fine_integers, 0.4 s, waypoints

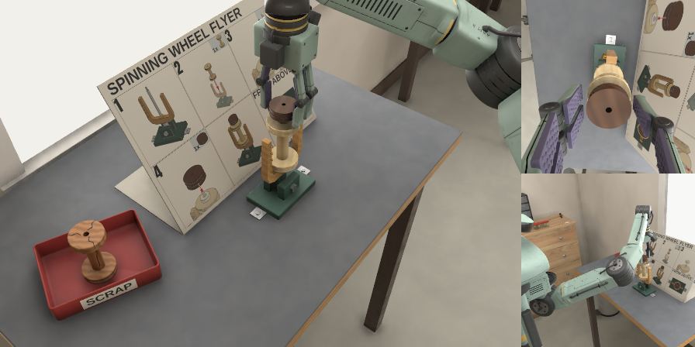R 767 -81 217, 0 0 -100, 100 -2 0, 58. Base. Camera 409 510 763, 40 -58 -72, -83 -56 -1
76674,-8131,21676,-22386,-22016,-47,5800,0,0,0

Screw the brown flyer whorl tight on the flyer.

76638,-8141,21576,-10371,-29630,-1,5802,-9,17,3
